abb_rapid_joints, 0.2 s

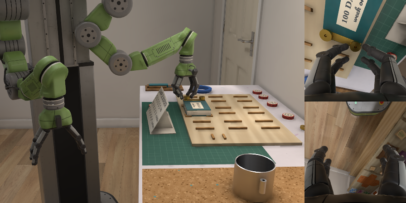R joints -10 -27 56 86 114 155 34, 404 -140 30, 0 0 -100, 0 100 0, 126, tips 18 -74 147, 18 74 147, -18 74 147, -18 -74 147. L joints 76 -45 79 80 118 151 126, 154 486 62, 0 0 -100, -11 -99 0, 31, tips 19 24 147, 18 -23 147, -18 -23 147, -18 23 147. Torso joints 676. Base. Camera 1339 -315 490, -84 45 -31, 47 88 0
T_ROB_R: MoveAbsJ [-10.0,-27.1,56.4,86.0,114.4,154.5,34.4], vmax, fine, tool0;
T_ROB_R: g_MoveTo 126.1;
T_ROB_R: Set_thumb [18.4,-73.8,146.7];
T_ROB_R: Set_index [18.4,73.7,146.7];
T_ROB_R: Set_middle [-18.4,73.7,146.7];
T_ROB_R: Set_ring [-18.4,-73.7,146.7];
T_ROB_L: MoveAbsJ [75.7,-45.2,78.7,80.3,117.7,150.5,125.7], vmax, fine, tool0;
T_ROB_L: g_MoveTo 31.1;
T_ROB_L: Set_thumb [18.7,23.8,146.9];
T_ROB_L: Set_index [18.4,-23.4,146.6];
T_ROB_L: Set_middle [-18.4,-23.4,146.9];
T_ROB_L: Set_ring [-18.4,23.3,146.6];
Set_torso [676.2];
Set_base [0.0,0.0,0.0];

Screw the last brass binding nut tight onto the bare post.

T_ROB_R: MoveAbsJ [-10.0,-27.4,57.1,85.7,113.9,155.0,34.0], vmax, fine, tool0;
T_ROB_L: MoveAbsJ [75.3,-45.8,78.2,81.7,116.5,151.9,141.5], vmax, fine, tool0;
T_ROB_L: g_MoveTo 31.6;
T_ROB_L: Set_index [18.4,-23.2,146.6];
T_ROB_L: Set_middle [-18.4,-23.5,146.8];
T_ROB_L: Set_ring [-18.4,22.7,146.9];
Set_torso [674.1];
Set_base [0.0,-0.1,0.0];
